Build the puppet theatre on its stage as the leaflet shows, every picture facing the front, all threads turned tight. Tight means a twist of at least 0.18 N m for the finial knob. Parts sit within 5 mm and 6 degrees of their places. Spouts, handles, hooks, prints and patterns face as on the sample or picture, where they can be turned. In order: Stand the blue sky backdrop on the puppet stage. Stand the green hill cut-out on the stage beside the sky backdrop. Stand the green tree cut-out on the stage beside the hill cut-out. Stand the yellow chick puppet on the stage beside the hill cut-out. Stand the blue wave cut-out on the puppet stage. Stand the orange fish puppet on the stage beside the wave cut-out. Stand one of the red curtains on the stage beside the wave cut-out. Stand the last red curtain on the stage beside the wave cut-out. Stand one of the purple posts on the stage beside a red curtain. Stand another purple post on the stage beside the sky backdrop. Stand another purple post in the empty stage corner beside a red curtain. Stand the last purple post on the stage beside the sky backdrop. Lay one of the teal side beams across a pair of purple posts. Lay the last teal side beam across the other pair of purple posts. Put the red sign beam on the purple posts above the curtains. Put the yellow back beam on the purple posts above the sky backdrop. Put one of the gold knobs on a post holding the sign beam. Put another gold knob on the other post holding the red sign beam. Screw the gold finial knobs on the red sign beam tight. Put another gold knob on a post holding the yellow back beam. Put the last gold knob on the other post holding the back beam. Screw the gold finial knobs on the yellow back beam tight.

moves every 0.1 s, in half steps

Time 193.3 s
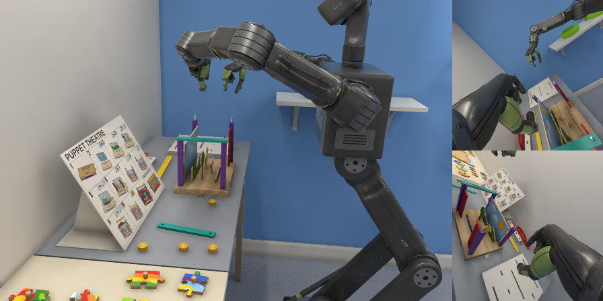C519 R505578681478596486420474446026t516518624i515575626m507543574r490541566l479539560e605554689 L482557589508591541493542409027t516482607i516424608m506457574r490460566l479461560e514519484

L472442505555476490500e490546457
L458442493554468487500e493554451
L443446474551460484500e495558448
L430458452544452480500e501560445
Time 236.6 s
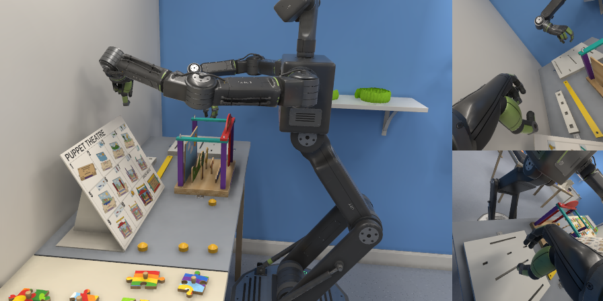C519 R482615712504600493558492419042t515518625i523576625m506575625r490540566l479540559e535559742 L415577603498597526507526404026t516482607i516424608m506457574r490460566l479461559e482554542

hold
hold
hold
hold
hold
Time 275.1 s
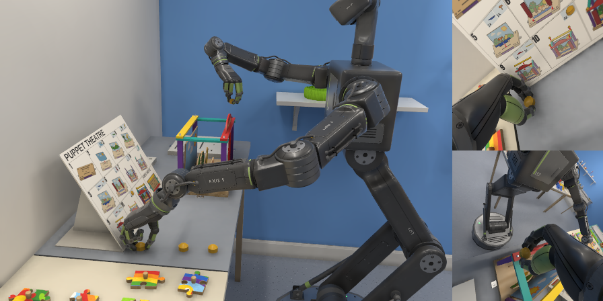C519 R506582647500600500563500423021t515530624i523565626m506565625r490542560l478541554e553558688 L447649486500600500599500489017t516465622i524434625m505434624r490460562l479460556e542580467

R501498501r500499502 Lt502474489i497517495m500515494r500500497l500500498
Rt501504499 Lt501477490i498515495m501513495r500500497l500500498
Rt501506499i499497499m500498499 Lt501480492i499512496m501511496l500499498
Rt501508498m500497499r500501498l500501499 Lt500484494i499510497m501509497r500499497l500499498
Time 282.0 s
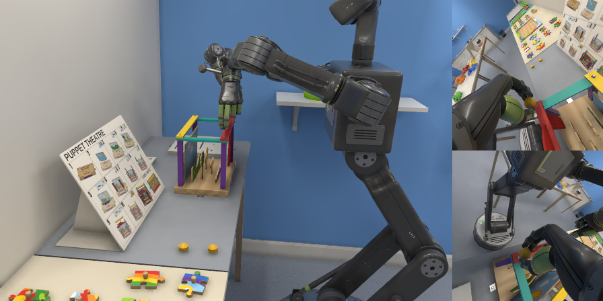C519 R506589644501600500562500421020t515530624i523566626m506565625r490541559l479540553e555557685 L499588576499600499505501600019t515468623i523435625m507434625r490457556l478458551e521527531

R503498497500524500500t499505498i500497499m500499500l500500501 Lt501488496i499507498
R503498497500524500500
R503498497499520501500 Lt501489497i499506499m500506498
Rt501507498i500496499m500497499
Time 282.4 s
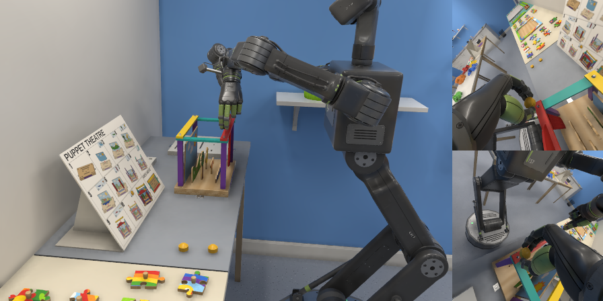C519 R506589644500600500548500412020t514530624i524565625m506565625r490541559l478540554e559557687 L499588576499600499505501600019t515468623i523435625m507434625r490457556l478458551e521527531

Rt501510498i499495499m500496499r500501498l500501498
Lt501490497m500505498
Rm500495499r500501498l500501498 Lt501491497i499505498
R501500499t501508498m500496499r500501498 L501502499t501492498
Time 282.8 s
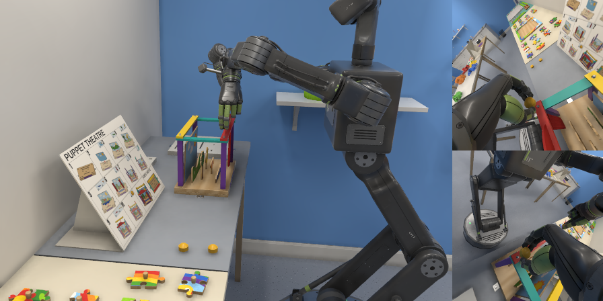C519 R506589644500600500547500412019t514531624i523566626m506565626r490542558l478541552e559557688 L499588576499600499505501600019t516469624i523435625m507435625r490457556l478458551e521527531

R501506501t501507499l500500499 L500508500i499504499m500504499
R500512503t501506499i500496499m500497499 L501514501t501488497i499505499m500505498
R500516503t501505499i500497499m500498499r500500501l501500500 L501516501t501487496i499506498
R501516501t501504499m500499499r500499502l501499502 L500516500m500506498e493522505
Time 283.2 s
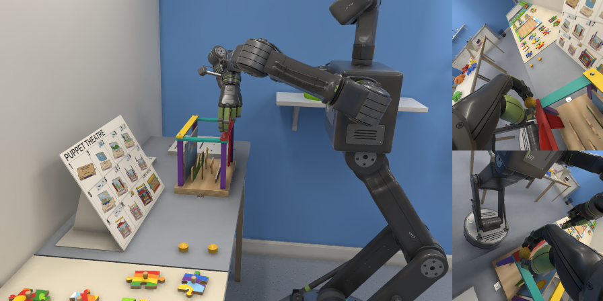C519 R506592645500600500547500412020t515530624i524565625m506565626r490543556l478541551e559558688 L499591577499600499505501600019t516468624i523435625m507434625r490457556l478458551e521529532

R503512500r500499503 L499514499t500489497i499506498e493524502
R503506497t501504499i499498500l500499502 L500510497e496516502
R503502497
hold
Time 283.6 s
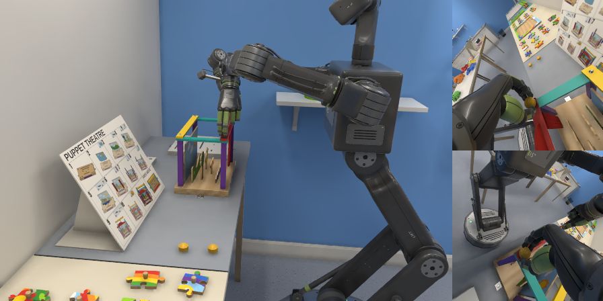C519 R506594645500600500547500412021t515530624i523566626m506565625r490542559l478540554e560559688 L498594577499600499505501600019t516469624i524435625m507435625r490457556l478458551e520532532

R503498497
hold
L503498497
R501500496 L505500497
R502502494 L505502497
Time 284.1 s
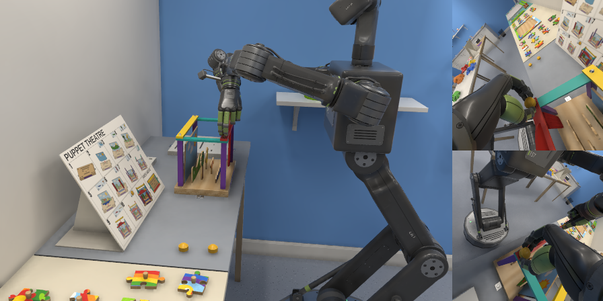C519 R506594645500600500547500412021t515530624i523566626m506565625r490542559l478540554e560559688 L499594577499600499505501600019t516469624i524435625m507435625r490457556l478458551e520532532

R501504493 L504504496
R501504493 L505504494
R501502496 L504504496
R503500497501512501500 L503502497500510500500
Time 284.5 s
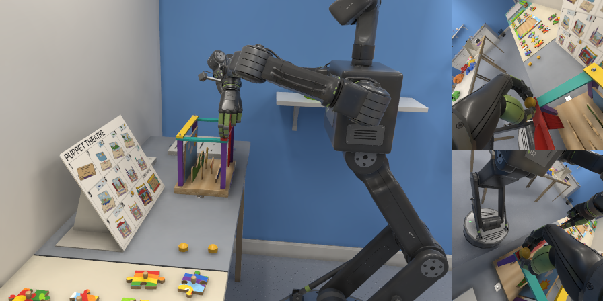C519 R506595644500600500546500411021t516530624i523566626m506565625r490542559l478540554e559560688 L499595577499600499506501600019t516469624i524435625m507435625r490457556l478458551e520533532

R504498498503534500500 L504498496500534500500e496502486
R506498500500560500500 L504498496501560501500e503476479
R504498498500584500500e569494540 L503498497501582501500e512448471
R505498497500598500500 L504498498500598500500e511452457
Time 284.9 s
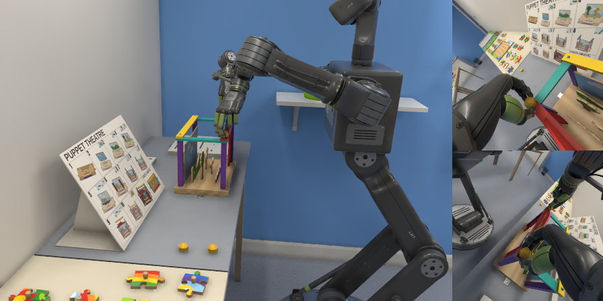C519 R506595644501600501496501400021t515530624i523566626m506566625r490542559l478540554e569559694 L499595577499600500555500584019t516469624i524435625m507435625r490457556l478458551e521527527

R504498496499604501500t501505499i500497499r500499501l501500501 L505498497499604499500
R502498494499600501500 L504498496500600500500
R502498494500596500500l501500500 L502498494500594500500
R501498496500592500500t502506498m500498499r500501499 L502498494500590500500
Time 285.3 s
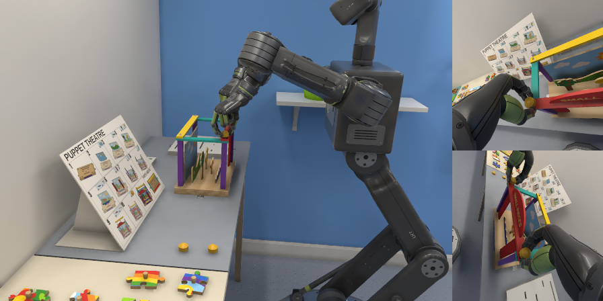C519 R507595644500600501429501429021t514530624i524565625m506566625r490541560l479540555e585558700 L500595576500600500597500524019t516469624i524435625m507435625r490457556l478458551e521523511

R500498497499588501500t502507498m500497499 L502498494500588500500i499505499m500505498
R501498499499588501500i499497499l500501499 L502498494500588500500
R503498497500590500500t502509498i499496499m500496499r499500498l500501498e484492497 L502498494500588500500e513520416
R503498497500592500500t502511497i499494499m500495499r499501498 L500498494500590500500
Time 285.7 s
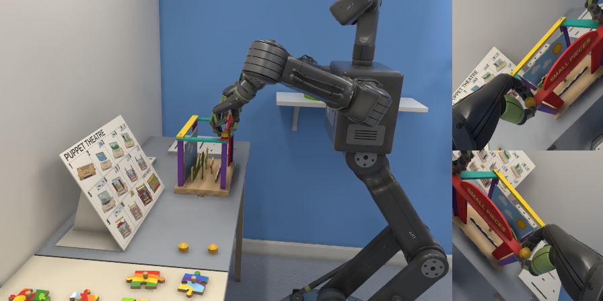C519 R507595644500600500401500489020t514531624i523565625m506565625r490542558l479541553e587556700 L500596576500600500590500457019t516468624i524434625m506434625r490457556l478458551e523527492

R501498499500588500500r500501498l500501498 L500498494501588499500t499490497e516524431
R500498497500582500500r500501498 L498498496501580499500
R501498496500576500500t502509498i499495499 L497498497501572499500i499505499
R503498497500572500500t502508498i499496499m500497499 L499498499500570500500
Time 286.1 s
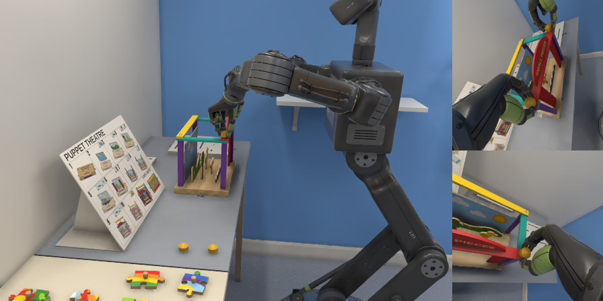C519 R507595643499600500412499548020t514530624i523565626m506565625r490543556l478542551e574556696 L500596575501600500550499414019t516468624i524434625m506434625r490457556l478458551e525532481

R504498498501570499500t502507498 L499498499501570501500e492550488
R503498497500570497500t502506499i500497499m500498499r500500501e432486462 L500498500501570501500e484576497
R501498496500578497500t502505499r500499502l501499501e434462457 L500498497500576500500e477596514
R503498497500586497500t502504499i500498499l501499502e437434450 L501498496500586500500t498491497e472590534
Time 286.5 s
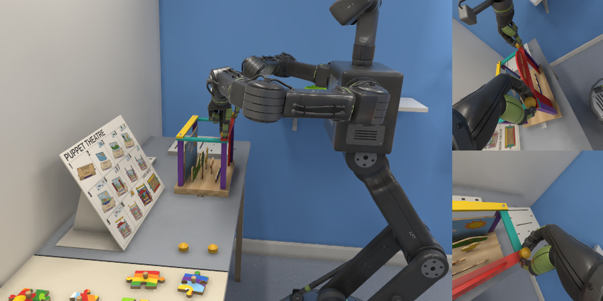C519 R507595643499600500452500587020t515530624i524565626m506565625r490542558l479541552e560552688 L499596575501600499497500400019t516468624i524434625m506434625r490457556l478458551e522547480

R503498497501594499500t502505499r500499502e443414444 L503498497500596500500m500505498
R503498500501600499500t502507498i499497499e452416442 L503498500499602501500
R504498501500600500500t502509498i499496499m500497499r500500499e461436444 L503498503499600501500t499490497i499504499
R503498500500590500500t502510497i499495499m500496499r500501498l500500499e473448452 L503498503500590500500
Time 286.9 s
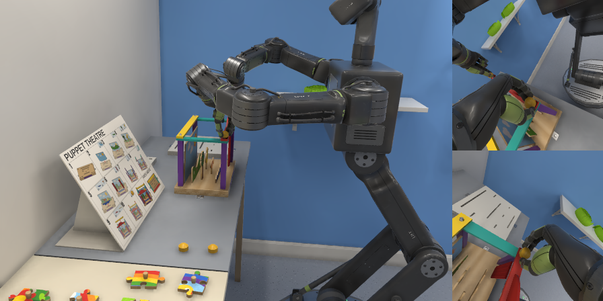C519 R507595643500600501523499597020t515530624i524565625m506565625r490542558l479541553e549536676 L499596575501600499430500428019t515469624i523435625m506434625r490457556l478458551e517555495

R503496500500566500500t502511497l500501498e483454461 L504498501500566500500
R504494498500532500500r500501498e494470479 L506494500500532500500t500489497
R505492497t502509498 L504494498500508503500i499505499
L504494496
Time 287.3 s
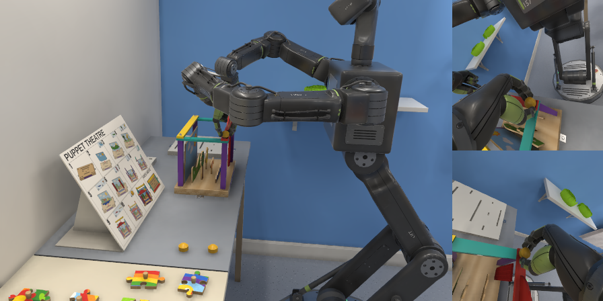C519 R507595643500600501543499590020t515531624i524566626m507566625r490543556l478542551e548529671 L500596576500600499416500445019t516468624i523434625m506434625r490457556l478458551e515555503

hold
Rt502507498i499495499 L503494497500500500500
Ri499496499m500497499 Lt499491497i499504498
Rt501504499i500498499m500498499e500496497 L503496500500498500500t500495498i500502499m500503499
R503498500500496500500t500501500i500499500m500499500e501486493 L503496500500494500500t500499500i500501500m500501500e500492500
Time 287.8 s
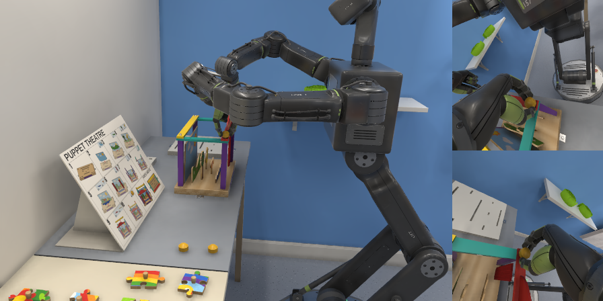C519 R507595643500600501543499590020t515530624i523566626m507565625r490543556l478542551e548528671 L500596576501600499417500445020t515469624i523434625m506434625r490457556l478458551e515555503

R504498498500490500500t500498500i500502500m500502500e504484496 L503494497500492500500t500502500i500498500m500498500
R504498498500488500500t500496500i500504500m500504500e504484496 L503496497500488500500t500504500i500496500m500496500
R503498500500478500500t500492500i500508500m500508500r500499502l500499501e507478495 L501498499500478500500t500508500i500493500m500493500r500501502l500501501
R501498499501462501500i500506500m500506500e514470496 L503500497500462500500t500508500r500502504l500502504
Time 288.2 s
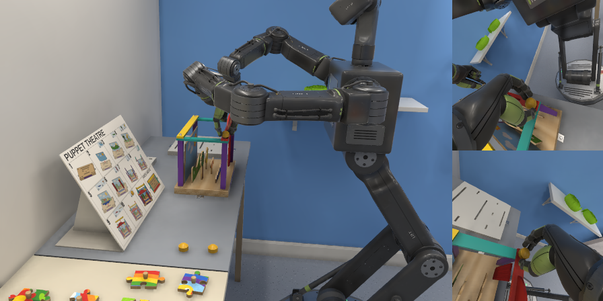C519 R507595644500600500533500595029t515526624i524570626m507570625r490543557l478542551e549524670 L500595576501600499423500436029t515473624i524430625m506430625r490457556l478458551e515554500

R503498497501440501500i500503500r500498506l501498505 L503500497500440500500i500497500m500497500r501503505l501503504
R504498498500418500500r500500504l500499504 L503498497501418501500r500501506l501501505
R504498501500408500500r500499503 L503498497501406501500e524478428
R503498500500408500500r500500502l500500502 L504498498500408500500t500500501r500500504l501500503
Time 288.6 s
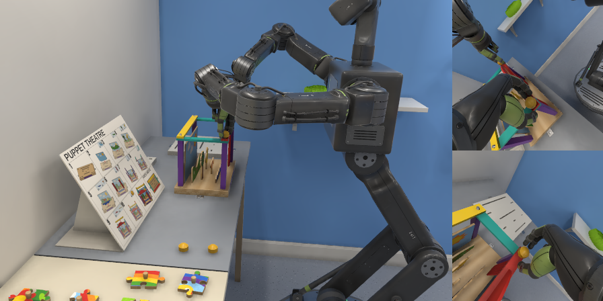C519 R507595643499600501476499597037t515521624i524573626m507573625r490541562l478540556e557522677 L499596575500600499471499404037t515479624i524427625m506427625r490459563l478461557e520552486

R503498500500412500500 L504496501500412500500l500500502e521454458
R501498501500418500500r500500502l500500502 L501498501503418500500r500500502l500500502
R503500500500424500500r500500502l500500502e560544559 L503498500503422500500
R501500499500426500500 L503500500501424499500r500500501e509450502
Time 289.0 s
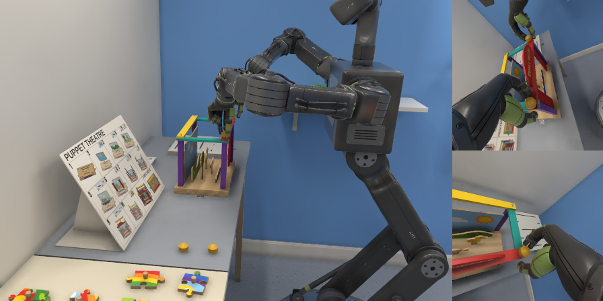C519 R507595644500600500423500564037t515521624i524573626m507573625r490541564l478540558e570528689 L500596576501600500532500405037t515479625i524427625m506427625r490460566l478461559e524542479

R503498500500426500500r500500502 L501496501500424500500
R503496500500424500500r500499501 L501498499500424500500e497460527
R501498499499422501500l501499501 L501498499500420500500
R501498499499418501500 L501498499500416500500
